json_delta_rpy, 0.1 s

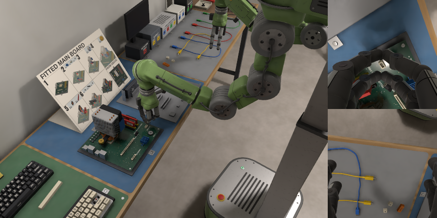R 479 -236 160, 0 0 -100, -34 94 0, 126, tips 18 -74 147, 18 74 147, -18 74 147, -18 -74 147. L 452 337 56, 0 -1 -100, -94 33 0, 0, tips 18 5 147, 18 -6 148, -18 -8 147, -18 5 147. Base. Camera -148 957 930, 46 -56 -69, -78 -63 -2

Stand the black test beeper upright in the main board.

{"left": {"position": {"x": 0.0, "y": 0.2, "z": 8.9}, "rotation": {"roll": -0.6, "pitch": 0.7, "yaw": -3.4}, "thumb": {"thumb_x": 0.0, "thumb_y": 1.5, "thumb_z": 0.2}}}
